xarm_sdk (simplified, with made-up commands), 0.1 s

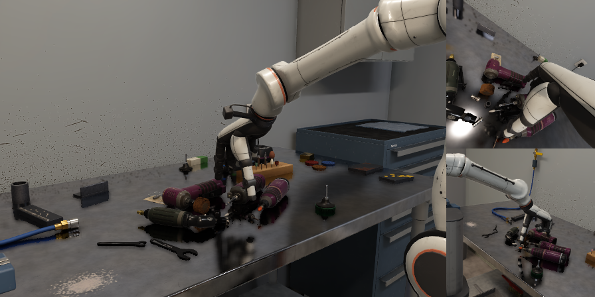R 179 -533 67, 0 -5 -100, 11 -99 5, 99, tips 21 -16 175, 21 148 176, 9 62 106, -14 57 94, -30 55 85. Camera 586 364 347, -38 -90 -19, -92 39 1
arm.set_servo_cartesian([178.8, -532.9, 66.6, 176.9, 0.4, 6.3])
arm.set_gripper_position(619)
arm.move_thumb(20.9, -15.7, 175.1)
arm.move_index(21.2, 147.9, 176.2)
arm.move_middle(8.8, 61.9, 105.6)
arm.move_ring(-13.6, 56.9, 93.9)
arm.move_little(-30.4, 55.3, 85.0)

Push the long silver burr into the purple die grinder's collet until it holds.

arm.set_servo_cartesian([176.4, -535.4, 70.1, 175.6, 1.0, -3.2])
arm.set_gripper_position(621)
arm.move_thumb(21.0, -16.0, 175.0)
arm.move_index(21.3, 147.7, 176.9)
arm.move_middle(8.7, 61.2, 104.9)
arm.move_ring(-13.7, 56.9, 94.1)
arm.move_little(-30.2, 55.3, 85.0)
